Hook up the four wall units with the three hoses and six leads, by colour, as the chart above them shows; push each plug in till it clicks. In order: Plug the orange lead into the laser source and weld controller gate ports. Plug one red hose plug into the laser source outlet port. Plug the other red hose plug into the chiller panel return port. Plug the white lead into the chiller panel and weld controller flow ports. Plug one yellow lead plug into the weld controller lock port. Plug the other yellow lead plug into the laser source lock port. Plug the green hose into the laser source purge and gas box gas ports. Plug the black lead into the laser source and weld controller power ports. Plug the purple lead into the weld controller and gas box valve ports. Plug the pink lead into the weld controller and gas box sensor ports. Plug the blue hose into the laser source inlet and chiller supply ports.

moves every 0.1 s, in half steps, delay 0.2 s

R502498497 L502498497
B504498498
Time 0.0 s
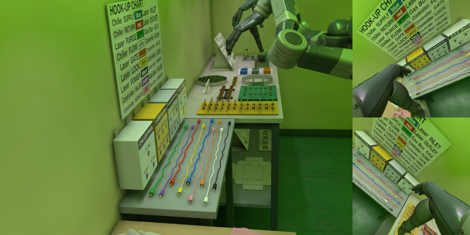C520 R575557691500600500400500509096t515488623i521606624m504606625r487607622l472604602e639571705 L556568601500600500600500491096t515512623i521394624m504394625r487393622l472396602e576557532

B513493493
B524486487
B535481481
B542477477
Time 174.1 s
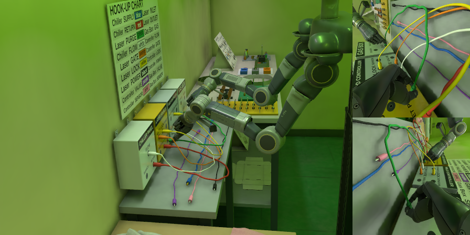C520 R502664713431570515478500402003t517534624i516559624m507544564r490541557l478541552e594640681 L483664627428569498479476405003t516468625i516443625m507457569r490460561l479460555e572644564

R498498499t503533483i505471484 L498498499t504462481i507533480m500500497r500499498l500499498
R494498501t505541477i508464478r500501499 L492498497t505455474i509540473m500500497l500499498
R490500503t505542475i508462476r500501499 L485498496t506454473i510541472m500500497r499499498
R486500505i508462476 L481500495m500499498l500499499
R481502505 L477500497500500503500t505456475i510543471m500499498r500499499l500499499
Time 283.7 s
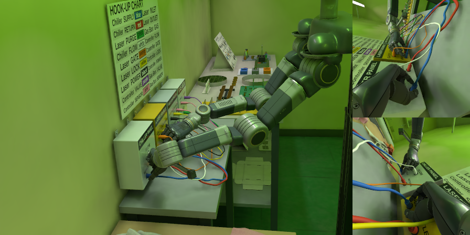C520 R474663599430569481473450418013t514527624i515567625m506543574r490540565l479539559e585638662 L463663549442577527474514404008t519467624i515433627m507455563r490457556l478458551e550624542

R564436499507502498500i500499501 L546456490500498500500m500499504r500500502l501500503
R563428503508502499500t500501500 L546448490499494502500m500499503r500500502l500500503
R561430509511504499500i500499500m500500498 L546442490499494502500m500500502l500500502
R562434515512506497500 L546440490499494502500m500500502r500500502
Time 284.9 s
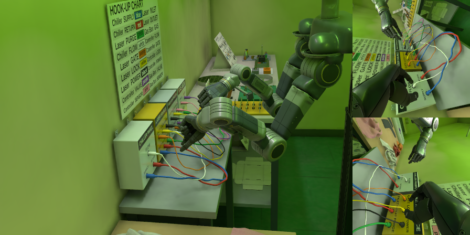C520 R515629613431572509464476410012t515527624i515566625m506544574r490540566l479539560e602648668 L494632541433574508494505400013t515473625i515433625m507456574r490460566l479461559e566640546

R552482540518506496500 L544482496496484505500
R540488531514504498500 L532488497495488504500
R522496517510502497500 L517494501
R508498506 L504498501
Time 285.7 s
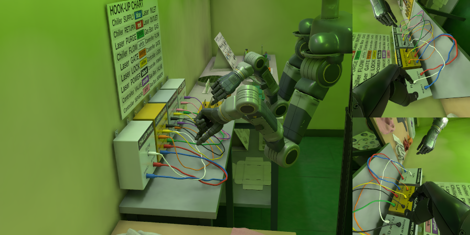C520 R528624624433570524458492410012t515527624i515566625m506544574r490540566l479539560e603648670 L506628539430571493509500400013t515473625i515433625m507457574r490460566l478461560e577647545

hold
hold
hold
hold
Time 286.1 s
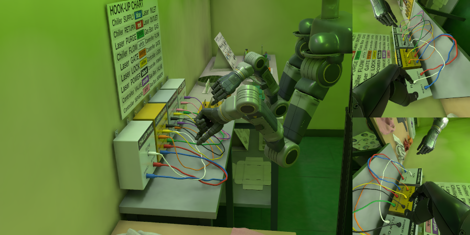C520 R528624624433570524458492409012t515527624i515566625m506544574r490540566l479539560e603648670 L506628539430571493509500400013t515473625i515433625m507457574r490460566l478461560e577647545

hold
hold
hold
hold
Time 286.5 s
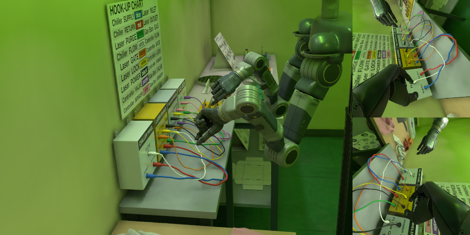C520 R528624624433570524458492409012t515527624i515566625m506544574r490540566l479539560e603648670 L506628539430571493509500400013t515473625i515433625m507457574r490460566l478461560e577647545

done
